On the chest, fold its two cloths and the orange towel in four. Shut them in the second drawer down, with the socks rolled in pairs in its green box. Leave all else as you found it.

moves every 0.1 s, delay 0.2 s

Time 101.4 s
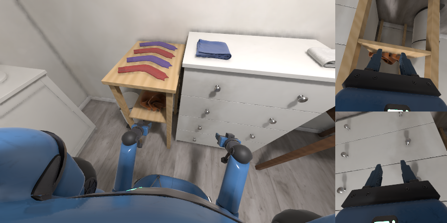C552 R584659328514571569402500520052e552654221 L465663353516563576402500520050e449652233 E511552

L521501521513499498500
L520501522513500497500
L518502524512500497500
L517503526510500498500
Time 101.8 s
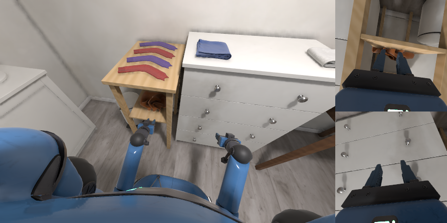C552 R584659328514571569402500520052e552654221 L474664361516549586402500519033e446653235 E511552

L517505528508500498500
L515506529507500499497
L511505524506500499500
L508504518504500499500
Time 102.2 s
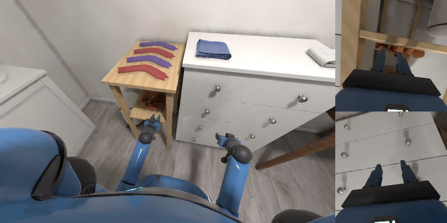C552 R584659328514571569402500520052e552654221 L482665372518534592402500519033e447654243 E511552

L504502509
L501500502501500500500
hold
hold
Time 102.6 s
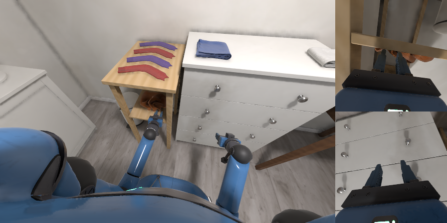C552 R584659328514571569402500520052e552654221 L485667380518528594402500519030e449655249 E511552

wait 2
L500500502
L500501504
L500501505
L500501505
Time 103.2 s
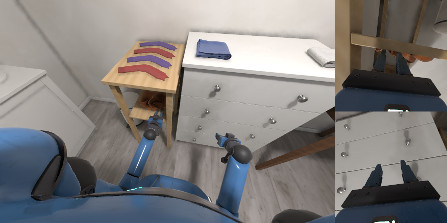C552 R584659328514571569402500520052e552654221 L485667381518528594402500519030e449655250 E511552

L500501506
L501501506
L501501505
L501501505
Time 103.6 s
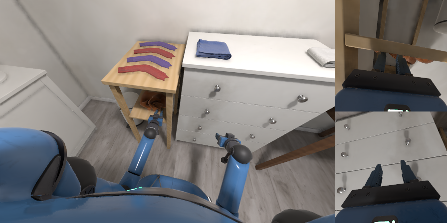C552 R584659328514571569402500520052e552654221 L485668383518528594402500519030e450655252 E511552

L501501505
L501500505
L501500505
L501501505
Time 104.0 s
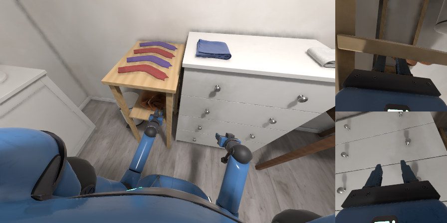C552 R584659328514571569402500520052e552654221 L486668385518528594402500519030e451655254 E511552

L501501506
L501500506
L501499505
L501500505
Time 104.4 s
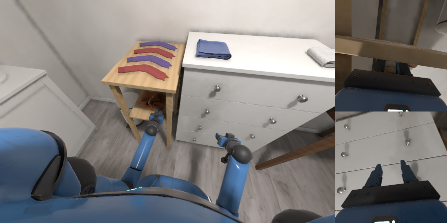C552 R584659328514571569402500520052e552654221 L486668388518528594402500519030e451655256 E511552

L501500505
L500500504
hold
hold
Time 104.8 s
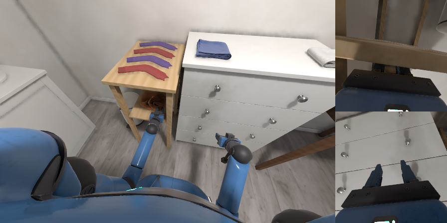C552 R584659328514571569402500520052e552654221 L487668390518528594402500519030e452655259 E511552

hold
L501499500500500500470
hold
L500500500
hold
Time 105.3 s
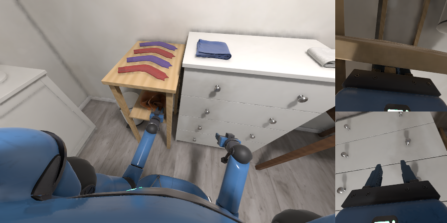C552 R584659328514571569402500520052e552654221 L487668391518528594402500519030e452655259 E511552

hold
hold
hold
hold
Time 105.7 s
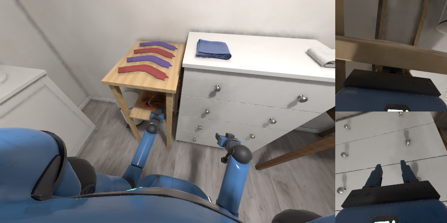C552 R584659328514571569402500520052e552654221 L487668391518528594402500519003e452655259 E511552

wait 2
L497497494499500500500
L493494487
L489491481498500500500
L486489476497500501500
L485489473495500501500
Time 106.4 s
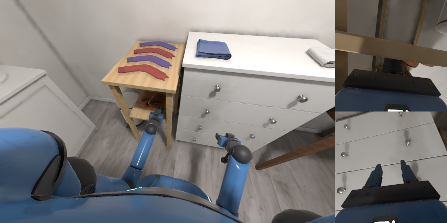C552 R584659328514571569402500520052e552654221 L485667388518529594402500519003e451655256 E511552

L485489473494500501500
L484490474494500501500
L484490474493499501500
L485489473493499502500
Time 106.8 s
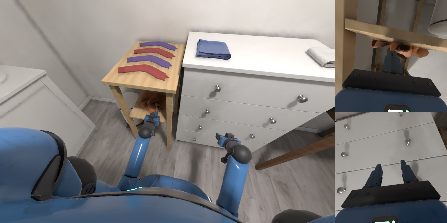C552 R584659328514571569402500520052e552654221 L479662376518535592402500519003e449655246 E511552

L487489472492500502500
L489490471491500502500
L489491471490500502500
L490491470489500502500
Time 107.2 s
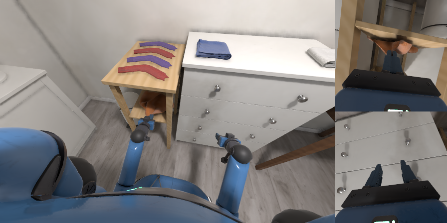C552 R584659328514571569402500520052e552654221 L473658364517546587402500519003e447653238 E511552

L492491470489500502500
L494493476491500502500
L496495483493500501500
L498497491
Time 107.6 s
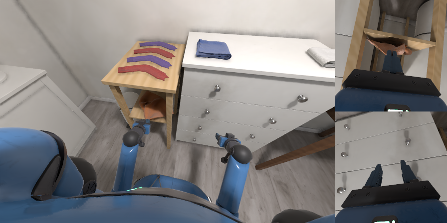C552 R584659328514571569402500520052e552654221 L468653350515559579402500519003e447652233 E511552

hold
hold
hold
hold
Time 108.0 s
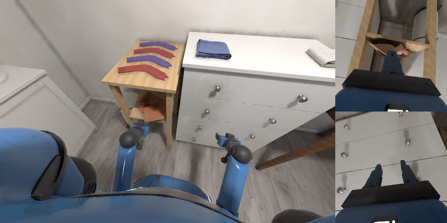C552 R584659328514571569402500520052e552654221 L467652346515564575402500519003e447652232 E511552

R500499500
R500497500 L500497500
R500493500e500494500 L500493500e500494501
R500490500e500488499 L500490500e500489500
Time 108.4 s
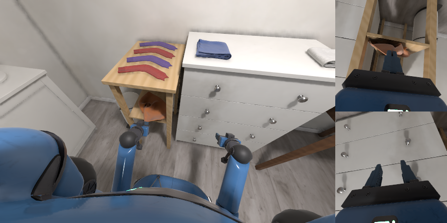C552 R584659328514571569402500520052e552654221 L467652346515564575402500519003e447652232 E511552

R500487500e500486499 L500488500e500486500
R500485500e500484499 L500485500e500484500
R500482500e500481499 L500481500e500481500
R500479500e500480500 L500479500e500480501
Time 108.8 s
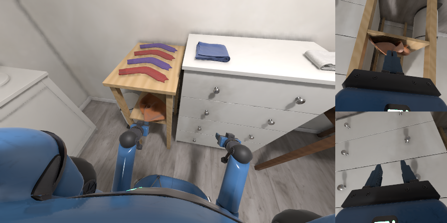C552 R584659328514571569402500520052e552653221 L467652346515564575402500519003e447651232 E511552

R500476500e501480502 L500476499e500481503
R500475500e501481503 L500475499e500481504
R500478500e500480501 L500478500e500481502
R500479500e500480500 L499480500e500480501
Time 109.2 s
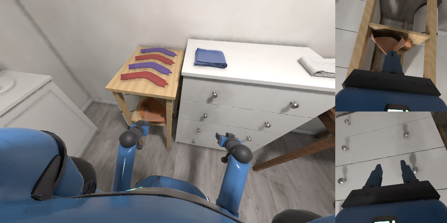C552 R584658328514571569402500520052e552654221 L467651346515564575402500519003e447652233 E511552

R500480500e500480500 L499480500e500480501
R500480500e500480500 L500480500e500480501
R500480500e500480500 L500480500e499480501
R500481500e500480499 L500481500e499480500
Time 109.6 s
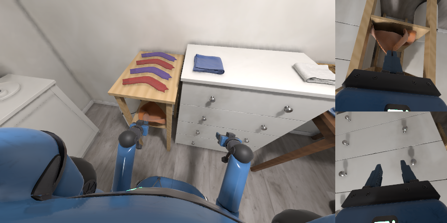C552 R584657328514571569402500520052e552654222 L467650346515564575402500519003e447652233 E511552

R500480500e500480499 L500480500e500480501
R500480499e500480499 L500480500e499480500
R500479500e500480500 L500479500e500480501
R500480500e500480500 L500480499e499480500
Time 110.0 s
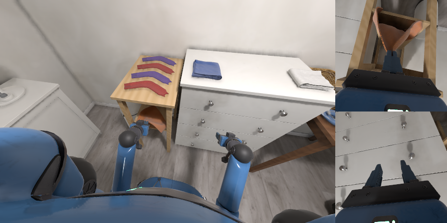C552 R584657328514571569402500520052e552653222 L467650346515564575402500519003e447651233 E511552

R500481500e500480499 L500481500e499480500
R500481500e500480499 L500481500e499480500
R500479500e500480500 L500479500e500480501
R500479500e500480500 L500479500e500480501
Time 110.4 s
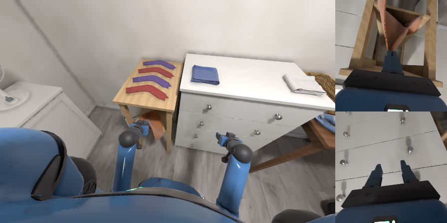C552 R584657328514571569402500520052e552654222 L467650346515564575402500519003e447652233 E511552

R500480500e500480500 L500480500e500480501
R500481500e500480499 L500481500e499480500
R500481500e500480499 L500481499e499480500
R500481500e500480499 L500480499e499480500
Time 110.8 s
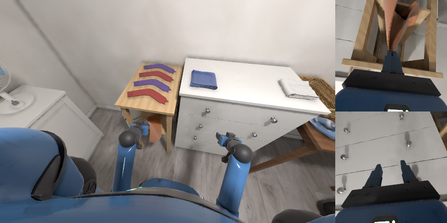C552 R584657328514571569402500520052e552654222 L467650346515564575402500519003e447653233 E511552

R500479500e500480500 L500479500e500480501
R500479500e500480500 L500479500e500480501
R500480500e500480500 L500480500e500480500
R500480500e500480500 L500480500e500480501
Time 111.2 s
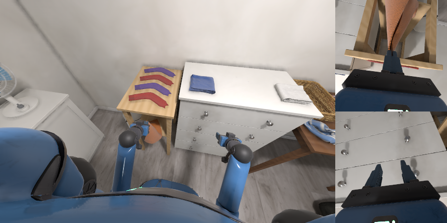C552 R584657328514571569402500520052e552654222 L467650346515564575402500519003e447652233 E511552

R500480499e500480499 L500480500e500480501
R500480500e500480500 L500480500e500480501
R500481500e500480500 L500481500e499480500
R500481500e500480500 L500481500e500480500
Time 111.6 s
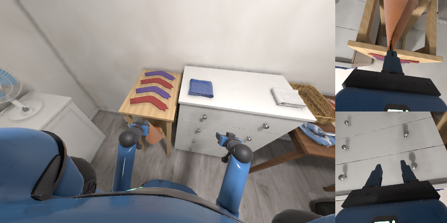C552 R584657328514571569402500520052e552654222 L467650346515564575402500519003e447653233 E511552

R500480500e500480500 L500480499e500480500
R500480500e500480500 L500480499e500480500
R500479500e500480500 L500479500e500480501
R500479500e500480500 L500479500e500480501
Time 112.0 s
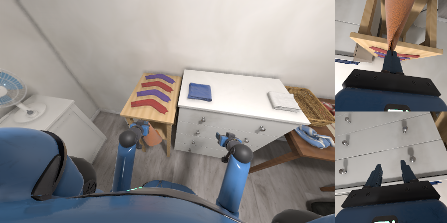C552 R584657328514571569402500520052e552654222 L467650346515564575402500519003e447652233 E511552

R500480500e500480500 L500480500e500480501
R500481500e500480499 L500481500e500480500
R500480500e500480499 L500480500e500480500
R500480499e500480499 L500480500e500480500
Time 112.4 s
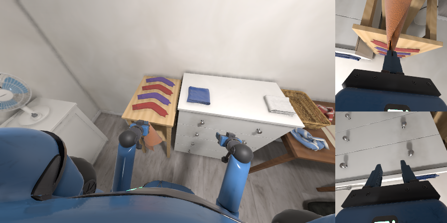C552 R584657328514571569402500520052e552654222 L467650346515564575402500519003e447652233 E511552

R500481500e500480499 L500481500e500480500
R500482500e499480499 L500482499e499480499
R500485500e499480497 L500485499e499480497
R500489500e499484497 L500488500e499483498
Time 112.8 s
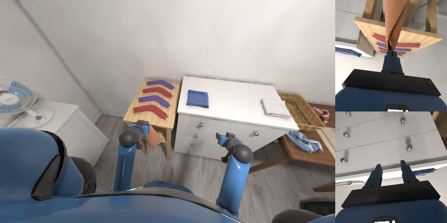C552 R584657328514571569402500520052e552654222 L467651346515564575402500519003e447652233 E511552

R500492500e500490499 L499492500e500490499
R500495500e500495500 L499495500e500495500
L500497500
hold
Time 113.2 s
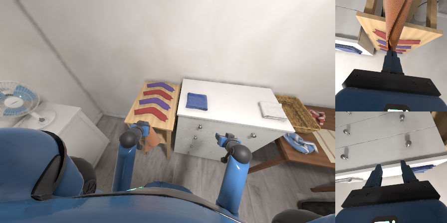C552 R584659328514571569402500520052e552654221 L467652346515564575402500519003e447652232 E511552

hold
hold
hold
hold
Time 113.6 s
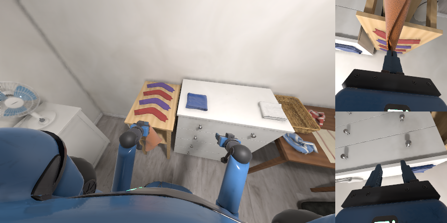C552 R584659328514571569402500520052e552654221 L467652346515564575402500519003e447652232 E511552

hold
hold
hold
B500497500
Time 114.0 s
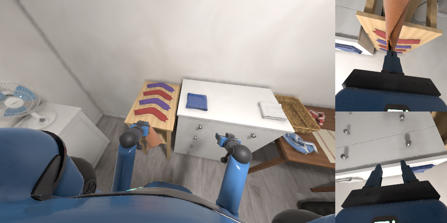C552 R584659328514571569402500520052e552654221 L467652346515564575402500519003e447652232 E511552

B500491500
B501483500
B501475500
L504499499500499501500 B501468500
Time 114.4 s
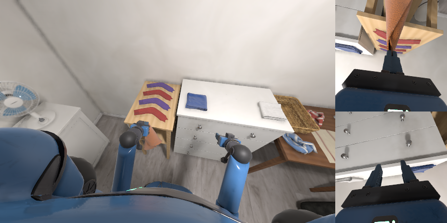C552 R585659328514571569402500520052e553654221 L468652346515564575402501519003e448652232 E511552

B502462500
B502457500
B502452501
B502448501
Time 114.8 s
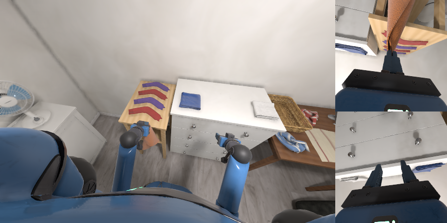C552 R584659328514571569402500520052e555654221 L467652346514564575402500518003e449652232 E511552

L501499500 B502445500
B502443500
B503442501
B503441501
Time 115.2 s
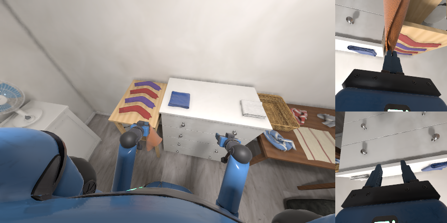C552 R584659328514571569402500520052e553654221 L468652346514564575402500518003e447652232 E511552

B500440503
B498439506
B500441506
B501444508
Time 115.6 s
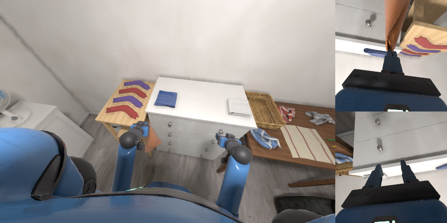C552 R584660325514572568402500520052e554654214 L467653343514565575402500518003e449652225 E511552

B501449506
B501459501
B501472496
B503481497
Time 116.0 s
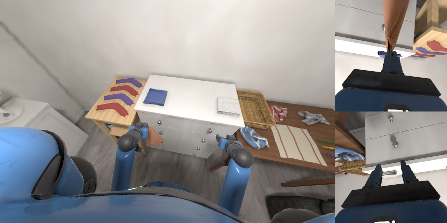C552 R583658325514571569402500520052e552654218 L466651343514564576402500518003e448652229 E511552

B505487499
B505494500
hold
hold
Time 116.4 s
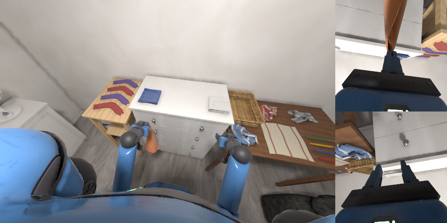C552 R584660327514572568402500520052e552654218 L467653345514565575402500518003e446652229 E511552

hold
hold
hold
hold
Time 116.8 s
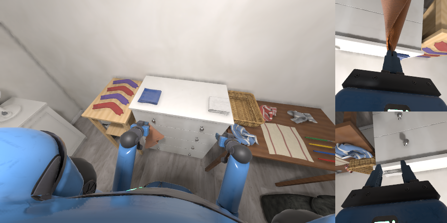C551 R584658329514571569402500520052e553654223 L467652347514564576402500518003e447652235 E511552

R500500500
hold
hold
hold
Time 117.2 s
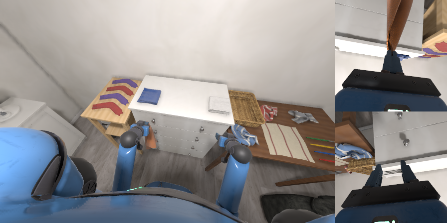C552 R584659328514571569402500520052e552654220 L467652345514565575402500518003e447652231 E511552

hold
R500498502 L500498502
R500491501e500491501 L500490501e500491501
R500482499e500482500 L500481499e500482500
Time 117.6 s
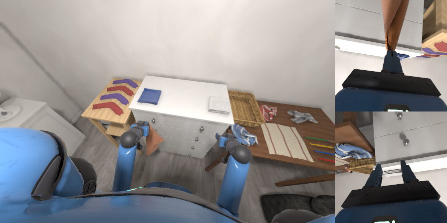C552 R584659328514571569402500520052e552654221 L467652346514564575402500518003e447652233 E511552

R500476498e500479501 L500476499e500479501
R500475499e501480502 L500475499e500480503
R500477500e501480502 L500478500e500480501
R500482501e500480499 L500483501e500479498
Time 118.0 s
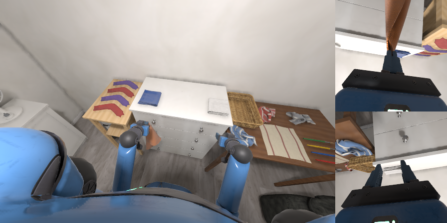C552 R584658328514571569402500520052e552654221 L467651346514564575402500518003e447652233 E511552

R500490501e499482496 L500490500e499482496
hold
hold
hold
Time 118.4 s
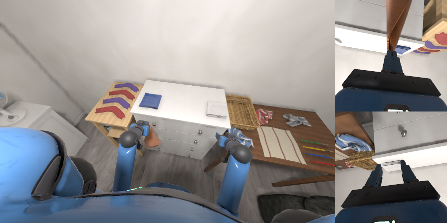C552 R584659328514571569402500520052e552654221 L467652346514564575402500518003e447652232 E511552

hold
hold
hold
hold
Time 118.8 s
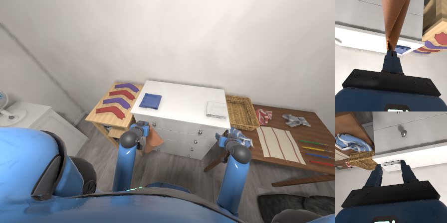C552 R584659328514571569402500520052e552654221 L467652346514564575402500518003e447652232 E511552

R498501500501498500500 L502496502502502502500
R495502501502496500500 L504491505503505504500
R492503502504494500500 L506487508504508506500
R490505504505492500500 L508484510506509508500
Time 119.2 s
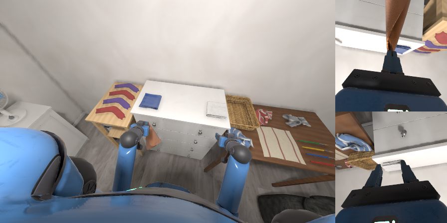C552 R584659328513571569402500519052e552654220 L468652346514564576402499519003e447652233 E511552

R489505504505491501500 L508482510507510509500
R488504503506490501500 L508482510507511509500
R489505503506490500500 L509482510506511509500
R489504504505491500500 L509482509506511508500
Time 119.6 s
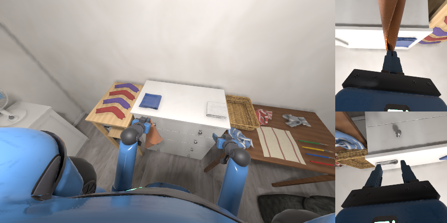C552 R580661330505566575400499507052e550653217 L471645350517559579406486532003e448653238 E511552

R489504503505491501500 L509483508507511508500
R489504503505491501503 L509482508507511509500
R490503503506491500500 L509482508507510509500
R490503503506491500500 L509482508506510509500
